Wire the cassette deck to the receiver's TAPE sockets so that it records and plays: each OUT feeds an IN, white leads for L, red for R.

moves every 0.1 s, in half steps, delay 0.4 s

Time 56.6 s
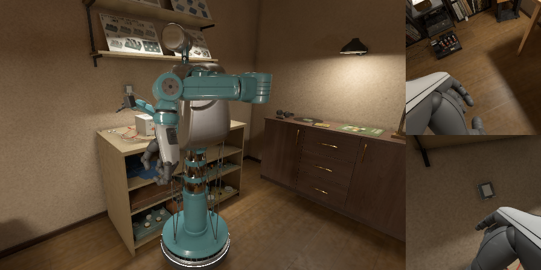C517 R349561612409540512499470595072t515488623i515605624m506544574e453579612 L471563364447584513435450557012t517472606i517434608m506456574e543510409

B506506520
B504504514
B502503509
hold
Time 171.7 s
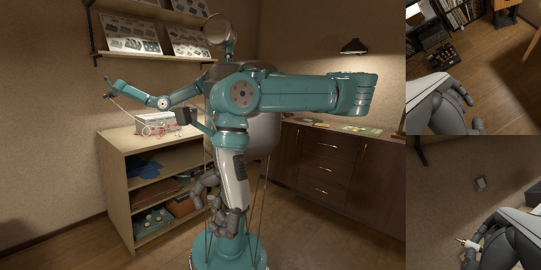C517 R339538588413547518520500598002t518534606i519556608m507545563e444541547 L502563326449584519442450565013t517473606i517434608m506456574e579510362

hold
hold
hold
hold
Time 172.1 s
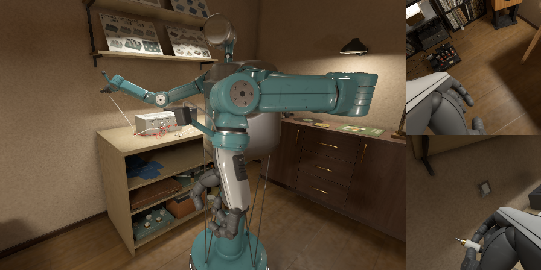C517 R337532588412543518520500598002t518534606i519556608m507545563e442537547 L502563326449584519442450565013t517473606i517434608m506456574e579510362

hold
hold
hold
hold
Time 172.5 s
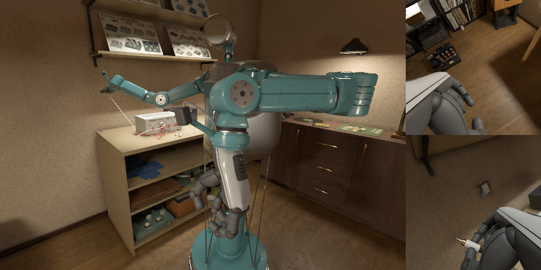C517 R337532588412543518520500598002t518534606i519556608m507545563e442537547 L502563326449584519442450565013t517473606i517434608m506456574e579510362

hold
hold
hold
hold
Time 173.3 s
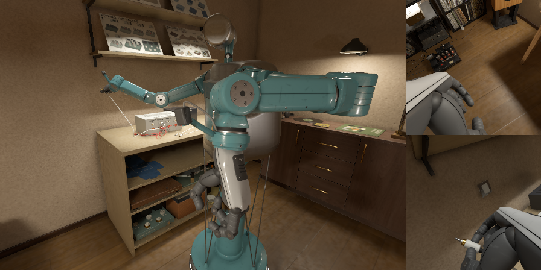C517 R337532588412543518520500598002t518534606i519556608m507545563e442537547 L502563326449584519442450565013t517473606i517434608m506456574e579510362

hold
Rt500506498
hold
hold
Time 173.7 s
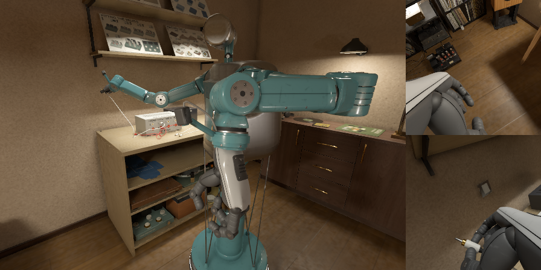C517 R337532588412543518520500598002t518534606i519556608m507545563e442537547 L502563326449584519442450565013t517473606i517434608m506456574e579510362

hold
hold
R514506503496500496500
R532514507490500490500
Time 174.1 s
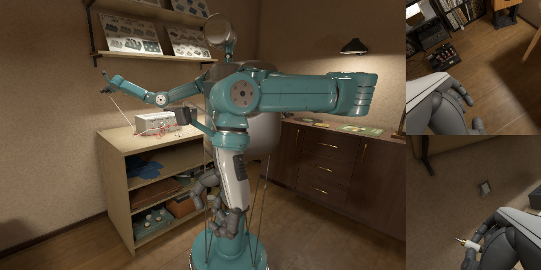C517 R337532588412543518520500598002t517534606i519556608m507545563e442537547 L502563326449584519442450565013t517473606i517434608m506456574e579510362

R553526513487500483500
R569532517483500479500t501507496i502492495
R579538520479500475500
R583540522479500473500t501509495i502490494
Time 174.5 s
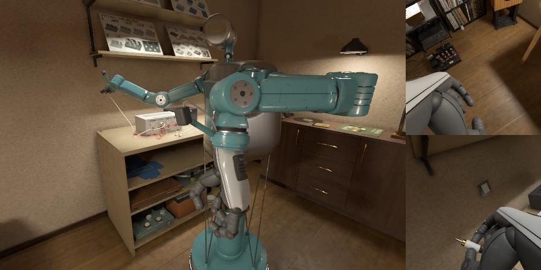C517 R338533588412544518520501598002t517534606i519556608m507545563e443538547 L502563326449584519442450565013t517473606i517434608m506456574e579510362

R585542520479500473500t501510495i502489494
R587544520477500473500t501511494i502487492
R587544522477500473500t501513493i502486491e517524515
R585542524477500473500t502514492i499486490e517520521
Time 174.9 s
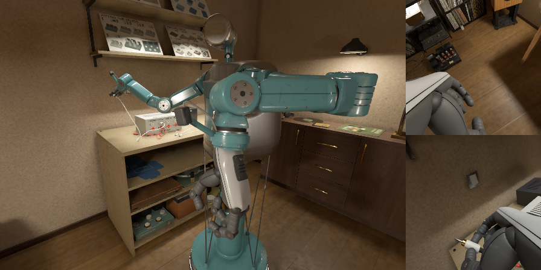C517 R354541591421560510521511597002t517534606i519556608m507545563e448549547 L502563326449584519442450565013t517473606i517434608m506456574e579510362

R581540522479500473500e511514513
R573536519481500475500i502485491e504508494
R555528515485500481500e500504492
R536518510491500488500
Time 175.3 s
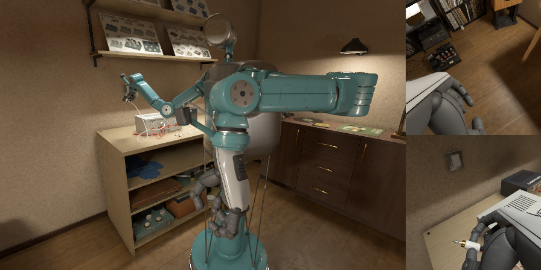C517 R371549595432573500523521595001t516535606i521556607m507545563e452554548 L502563326449584519442450565013t517473606i517434608m506456574e579510362

R518510505494500492500
Rt503510495i502488493
Rt503506498i502492496m500500499
R500500500t503505498i501493496
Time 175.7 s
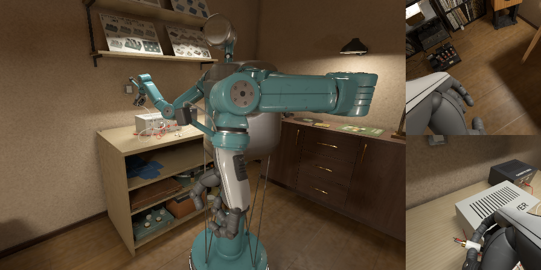C517 R387557598444582489527530591001t516535605i519556607m507545563e453556548 L502563326449584519442450565013t517473606i517434608m506456574e579510362

hold
hold
hold
hold
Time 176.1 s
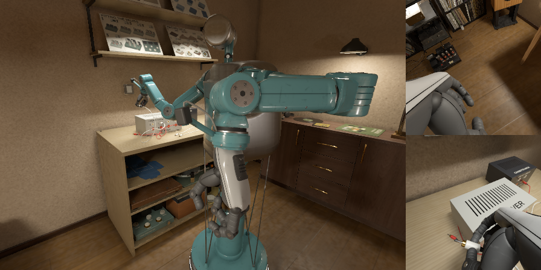C517 R389558599447584487528531591001t517534606i520556608m507545562e453556549 L502563326449584519442450565013t517473606i517434608m506456574e579510362

hold
B500499498
B498494489
B495487476
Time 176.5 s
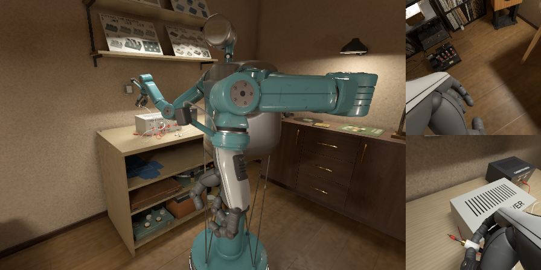C517 R389558599447584487528531591002t518534606i519556608m507545562e453556549 L502563326449584519442450565013t517473606i517434608m506456574e579510362

B493480463
B490473451
B488468441
B486465434
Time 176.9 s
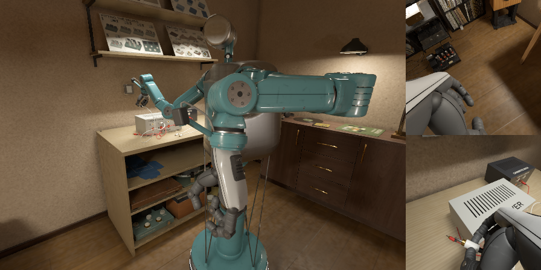C517 R391558601447584488529531590002t518534606i519556608m507545562e454556551 L500563327450584520443450565013t517473606i517434608m506456574e577511362

B485463430
B485462429
B485463431
B486465435
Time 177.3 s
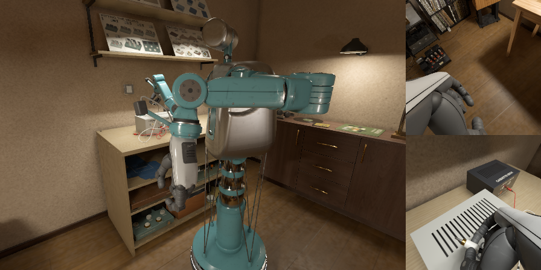C517 R409558635446584496542531585002t518534606i519556608m507545562e465556575 L477563347453584527453450573013t517473606i517434608m506456574e559511371

B488469441
B490474451
B492480462
B495487475
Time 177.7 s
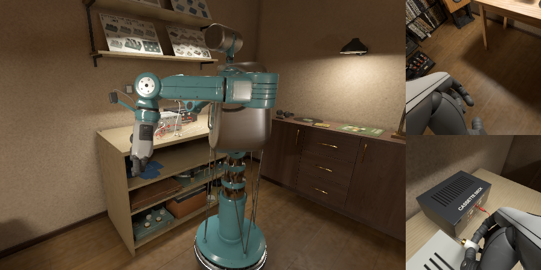C517 R447558679446584508560531574002t518534606i519556608m507545562e488556608 L450563383460584537470450582013t517473606i517434608m506456574e535510388

B498495489
hold
hold
hold
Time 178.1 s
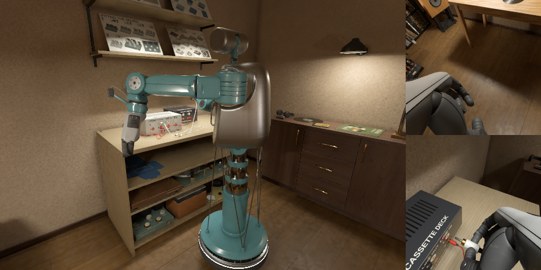C517 R479558704448584516570532564002t518534606i519556608m507545562e509556628 L436563412467584542484451585013t517473606i517434608m506456574e520510403

hold
hold
hold
hold
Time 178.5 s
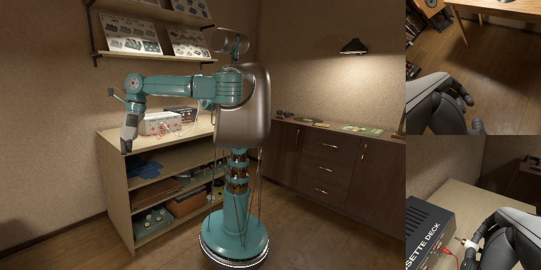C517 R483558706448584517572531562002t518534606i519556608m507545562e511556630 L434563414467584543485450586013t517473606i517434608m506456574e519510405

hold
hold
hold
hold
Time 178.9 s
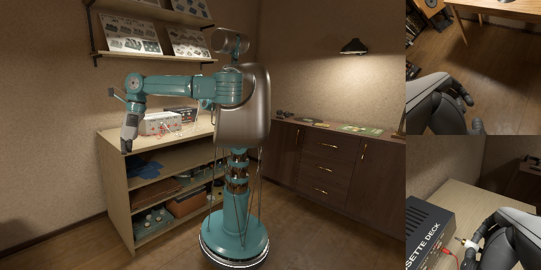C517 R483558706449584517572531562002t518534606i519556608m507545562e511556630 L435563415467584543485450586013t517473606i517434608m506456574e519510405

R500516504
R500536508500502498500t499506497m500500501
R498560508
R496576508498500498500
R494586508498498498500
R494588508498498498500t501506497i502491495
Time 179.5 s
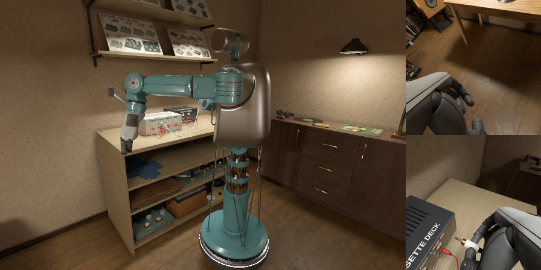C517 R483561707449584517572531562002t518534606i519556608m507545562e512557629 L435563415467584543485450586013t517473606i517434608m506456574e519510405

R494586508t501508496i502490494
R494582508498500498500t502510495i502489493
R496568506498500498500t502511494i502487492
R498548504t502513493i502486491
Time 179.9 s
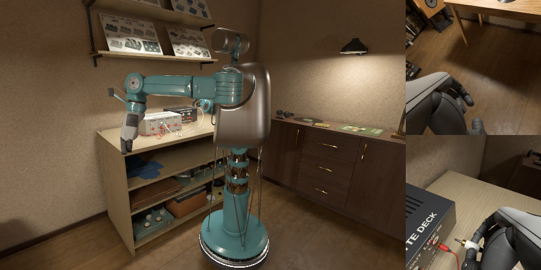C517 R482577709450585516572531562002t517534606i519556608m507545563e515562626 L435563415467584543485450586013t517473606i517434608m506456574e519511405

R500524502t502512494i502487492
R500508500t501508497i502491495m500500499
Rt501505498i501493496
hold
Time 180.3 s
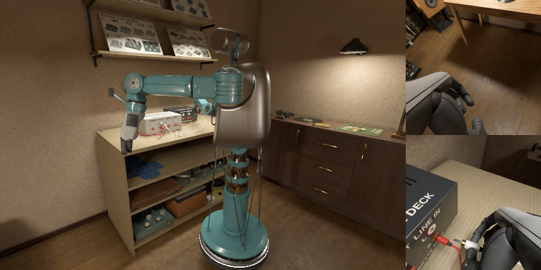C517 R481593710451586515573531562001t517534606i519556608m507545563e518565625 L435563415467584543485450586013t517473606i517434608m506456574e519511405

R498498502
R489500512500502500500m500500501
R481500523500504500500
R475500531502506502500
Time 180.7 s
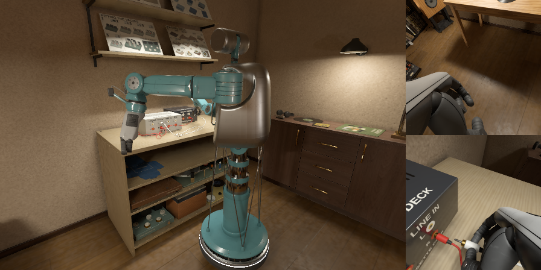C517 R481595710451586515573531562002t517534606i519556608m507545562e518566624 L435563415467584543485450586013t517473606i517434608m506456574e519510405

R472500533502508502500
R477500525
R485500517502504500500t501507496i502491494
R489500512t501507497i502492495
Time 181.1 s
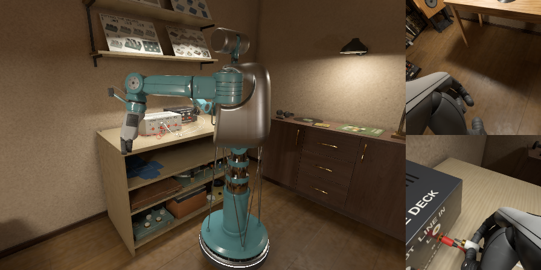C517 R478595714451586516574531560002t517534606i518556608m507545563e516562628 L435563415467584543485450586013t517473606i517434608m506456574e519510405

R491498512t501506497
R492500510
R492500508
R494500506
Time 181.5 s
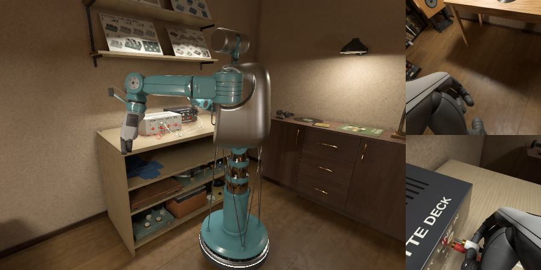C517 R474595718452586518576531558002t517534606i519556608m507545563e514558632 L435563415467584543485450586013t517473606i517434608m506456574e519510405

hold
Rt501508496i501490494
Rt502510495i502489493
Rt502512494i502487492
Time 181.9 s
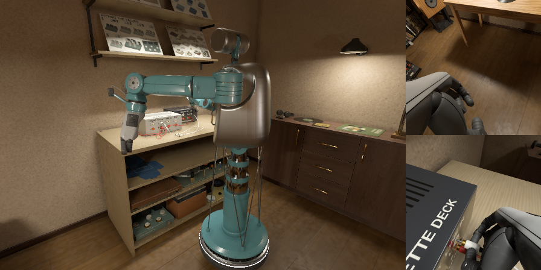C517 R472595720452586519576530558002t517534606i519556608m507545563e514556634 L435563415467584543485450586013t517473606i517434608m506456574e519510405

R496500506t502514493i503486491
R492500510i503485490
R489498512t503514493
R489498512
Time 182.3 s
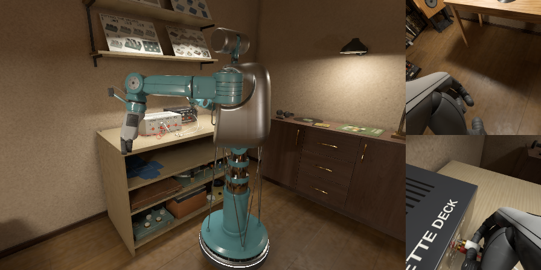C517 R472595720452585519576530558001t517534606i519556607m507545563e514555634 L435563415467584543485450586013t517473606i517434608m506456574e519510405

R489498512
R489498512
R489500512
R492498510
